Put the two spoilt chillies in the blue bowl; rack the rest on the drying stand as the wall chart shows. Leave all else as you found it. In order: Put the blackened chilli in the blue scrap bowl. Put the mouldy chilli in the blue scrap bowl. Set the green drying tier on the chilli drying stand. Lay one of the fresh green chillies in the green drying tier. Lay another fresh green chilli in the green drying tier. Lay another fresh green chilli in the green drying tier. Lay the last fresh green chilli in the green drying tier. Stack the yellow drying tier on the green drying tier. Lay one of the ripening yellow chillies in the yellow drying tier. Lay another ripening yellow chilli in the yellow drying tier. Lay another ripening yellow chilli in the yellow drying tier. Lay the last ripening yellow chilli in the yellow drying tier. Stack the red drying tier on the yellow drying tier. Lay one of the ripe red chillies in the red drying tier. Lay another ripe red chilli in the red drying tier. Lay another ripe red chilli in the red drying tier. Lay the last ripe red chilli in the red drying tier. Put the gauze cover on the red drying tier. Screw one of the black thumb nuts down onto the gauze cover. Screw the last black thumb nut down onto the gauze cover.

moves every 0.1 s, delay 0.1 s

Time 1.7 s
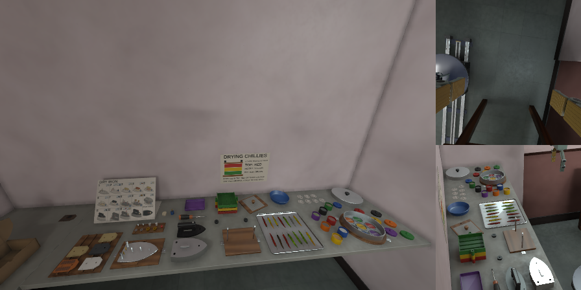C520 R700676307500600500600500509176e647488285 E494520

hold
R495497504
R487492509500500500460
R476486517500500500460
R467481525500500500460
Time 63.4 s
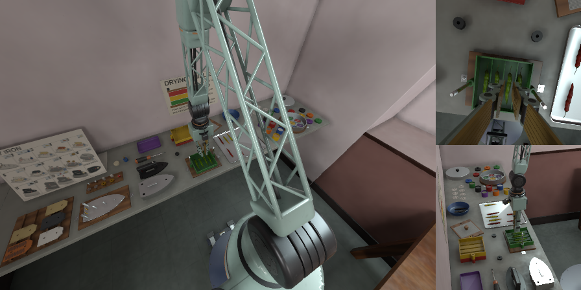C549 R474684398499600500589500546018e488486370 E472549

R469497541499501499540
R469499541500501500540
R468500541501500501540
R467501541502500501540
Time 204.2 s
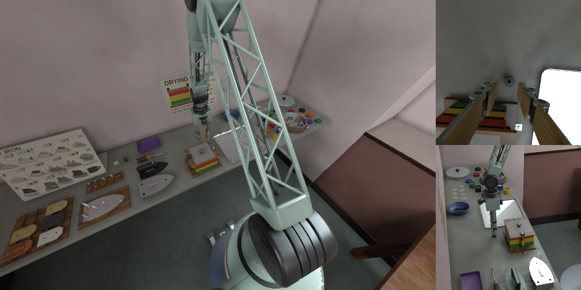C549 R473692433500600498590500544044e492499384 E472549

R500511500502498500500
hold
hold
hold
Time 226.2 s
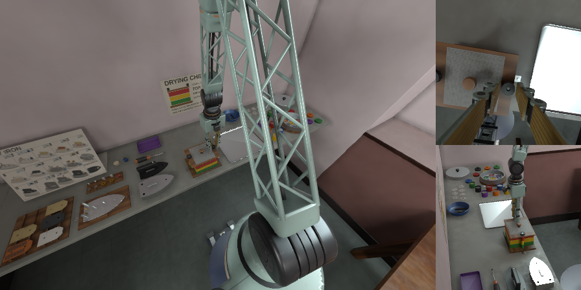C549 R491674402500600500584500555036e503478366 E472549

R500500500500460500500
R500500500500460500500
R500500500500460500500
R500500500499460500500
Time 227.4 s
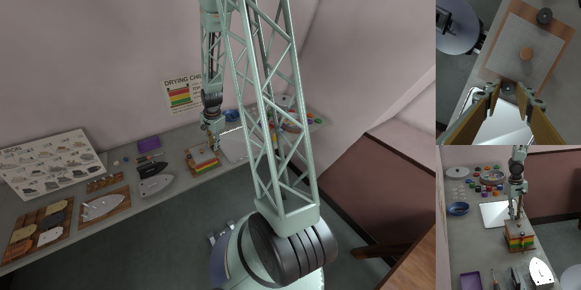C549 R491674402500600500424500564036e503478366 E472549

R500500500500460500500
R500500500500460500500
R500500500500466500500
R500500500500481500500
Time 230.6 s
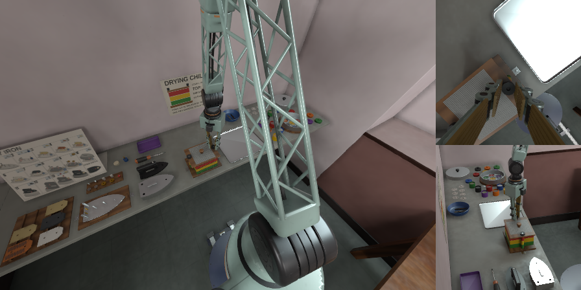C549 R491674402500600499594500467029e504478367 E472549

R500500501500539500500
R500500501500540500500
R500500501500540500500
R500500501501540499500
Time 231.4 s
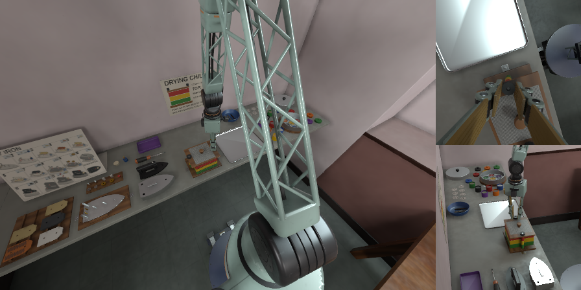C549 R491674402500600499501499400029e503478367 E472549

R500500500500540498500
R500500500501540500500
R500500500501540502500
R500500500501532500500
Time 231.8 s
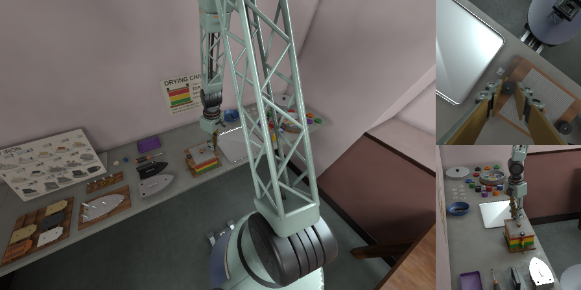C549 R491674402500600500437500422029e503478367 E472549

R500500500500518499510
R500500500500496500507
R500500500500474500500
R500500500500462500500
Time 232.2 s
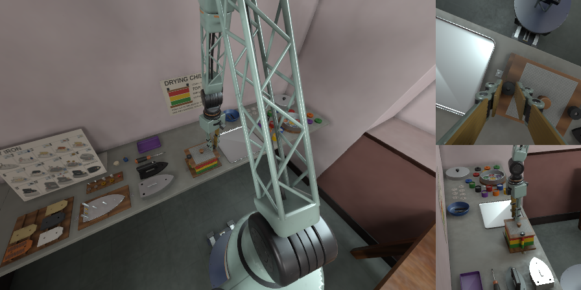C549 R491674402500600500428500431034e503478367 E472549

R500500500500460500500
R501500500500460500500
R500500500499460500500
R500500500499460500500
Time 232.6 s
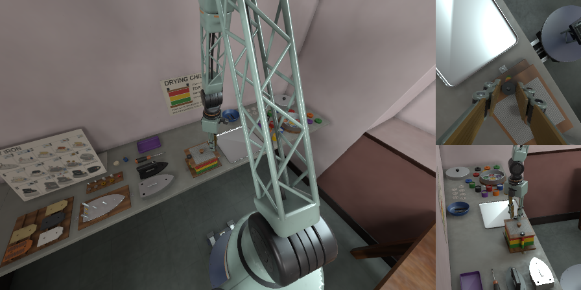C549 R491674402500600500481500402036e503478367 E472549

R500500500500460500500
R500500500500460500500
R500500500500460500500
R500501500500460500500
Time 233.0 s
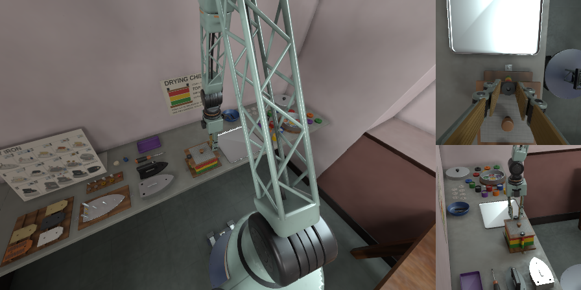C549 R491674402501600500542500409036e503478367 E472549

R500500500500460500500
R500500500500460500500
R500500500500460500500
R500500500500460500500
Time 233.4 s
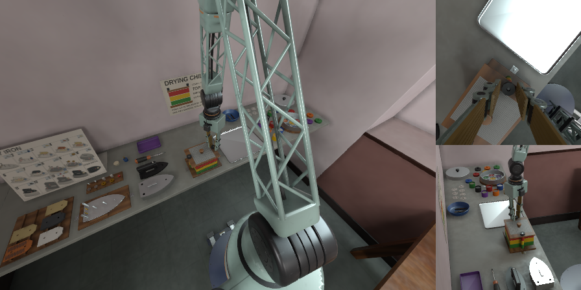C549 R491674402501600500583500445036e503478367 E472549

R500500500499461500500
R500500500499460500500
R500500500500460500500
R500500500500460500500
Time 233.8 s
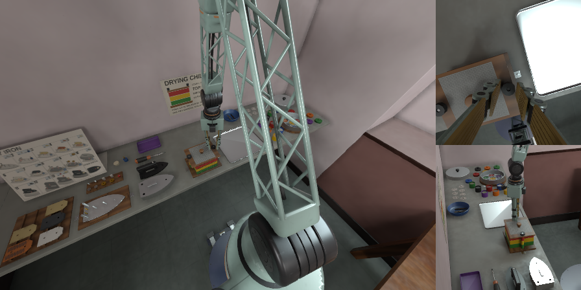C549 R491675402500600500599500511036e503478367 E472549

R500500500500460500500
R500500501500460500500
R500500500500460500500
R500500500500460500500
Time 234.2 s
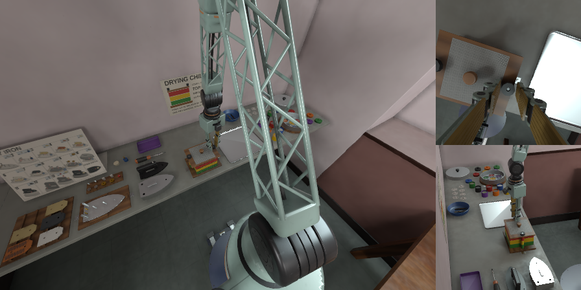C549 R491674402501600500574500567036e503478367 E472549

R500500500500460500500
R500500500499460500500
R500500500499461500500
R500500500500461501500
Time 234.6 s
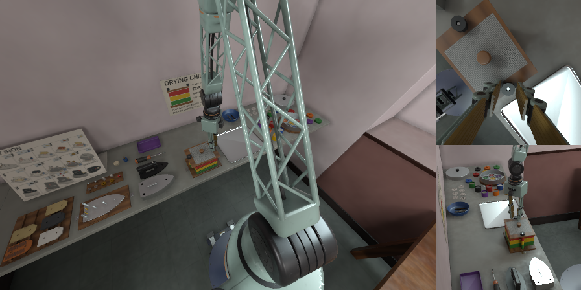C549 R491675402501600500521500598036e503478367 E472549

R500500500500460501500
R501500500500460500500
R500500500500460500500
R500500500500460500500
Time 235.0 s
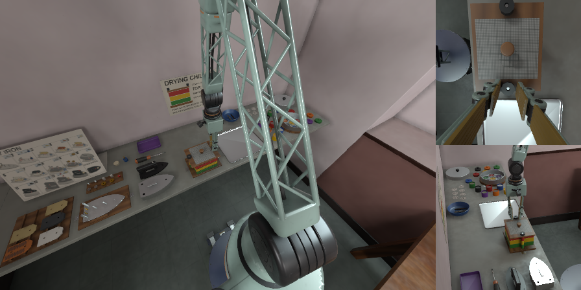C549 R492675402500600500461500592036e504478367 E472549

R500500500500460500500
R500500500500460500500
R500500500500460500500
R500500500500460500500
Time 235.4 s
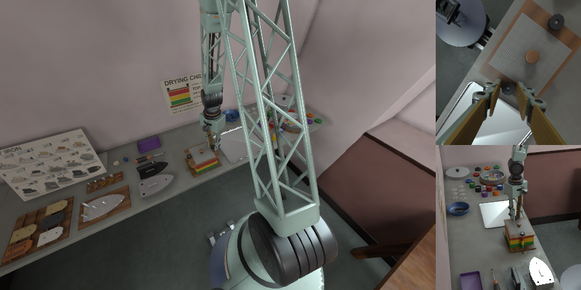C549 R491674402500600500414500552036e503478367 E472549

R500500500500461500500
R500500500500465500500
R500500500500480500500
hold
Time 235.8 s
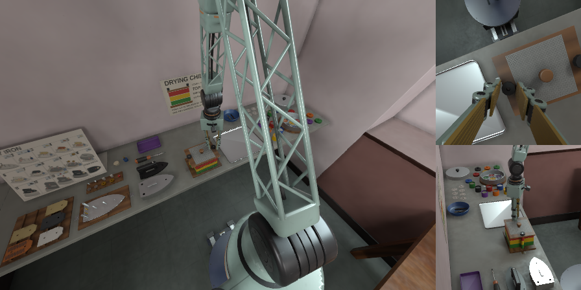C549 R491675402501600500400501500036e503478367 E472549

hold
hold
R500500500500518500484
R500500500500534500500
R500500500500540500500
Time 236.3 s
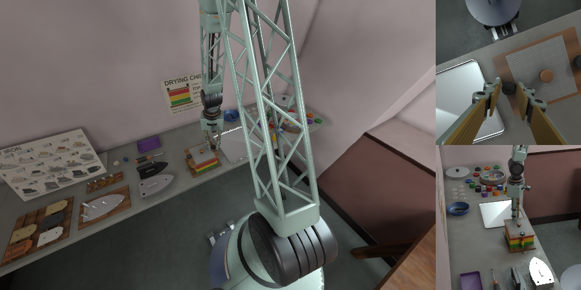C549 R491674402501600500400501509036e503478367 E472549

R500500500500540500500
R500500500500539500500
R500500500500540500500
R500500500500540500500
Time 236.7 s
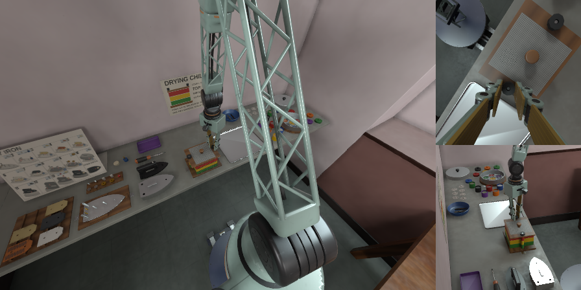C549 R491675402500600500424501565028e503478367 E472549

R500500500500539500500
R500500500500539500500
R499500500500540500500
R499500500500540500500
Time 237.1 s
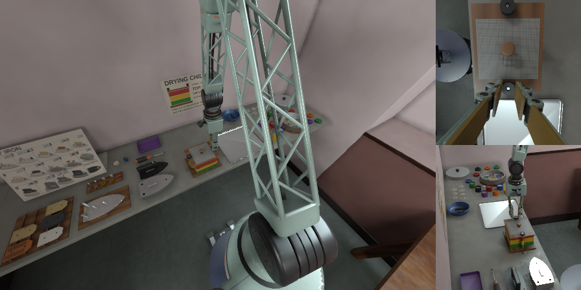C549 R492675402500600499475501597028e504478367 E472549

R499500500500540499500
R500500501500540499500
R499500500501539500500
R500500501501539501500
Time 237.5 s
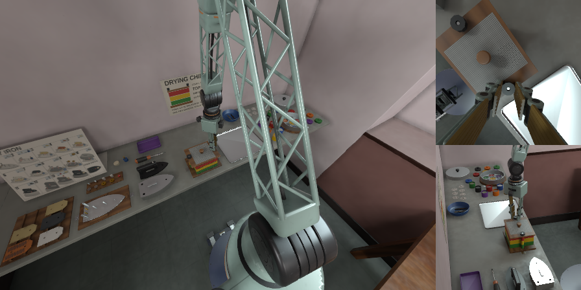C549 R492675402502600499536500593028e503478367 E472549

R500500501501539500500
R500500501500540499500
R500500501500540500500
R500500501501539501500
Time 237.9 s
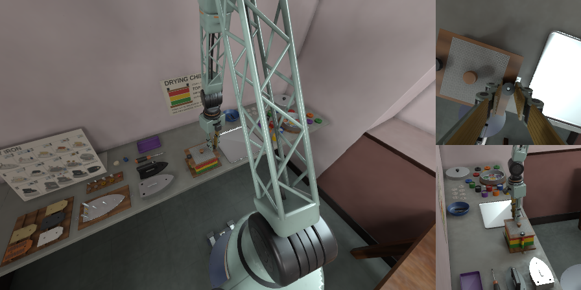C549 R492675402501600499584500555028e503478367 E472549

R500500501501539500490
R500500501500539500500
R500500501500540500500
R500500501501540500500
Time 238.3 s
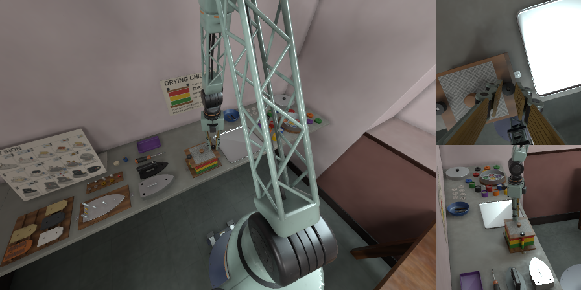C549 R492675402500600499600500497028e503478367 E472549

R500500501501539500500
R500500501500539500500
R500500501500540500500
R500500501500540500500
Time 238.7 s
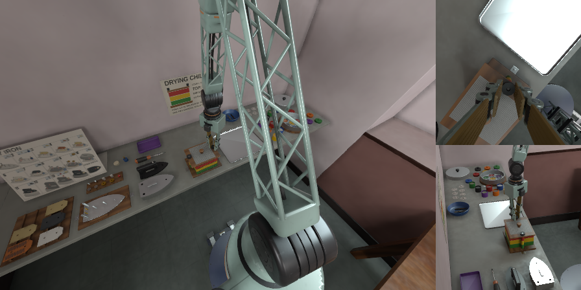C549 R491675402500600500580500440027e503478367 E472549

R500500501500539499500
R500500501500539499500
R500500500501539500500
R500500500501540500500
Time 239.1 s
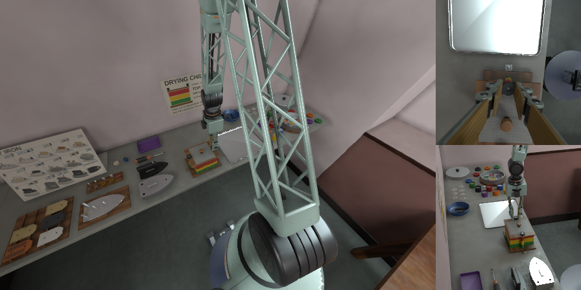C549 R491675402500600499531499405027e503478367 E472549

R500500501500540500500
R500500501500540500500
R500500500500539500500
R500500500500539500500
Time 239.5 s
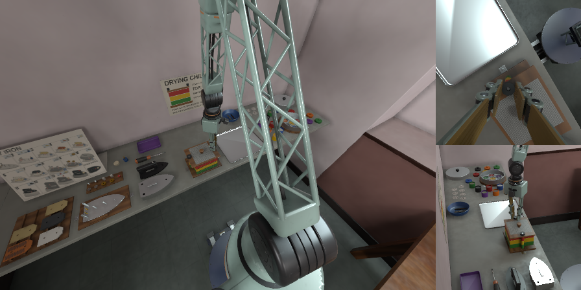C549 R491675402500600500470500405027e503478367 E472549

R500500500500539500500
R500500500500531499500
R500500500500517499510
R500500500500496500509
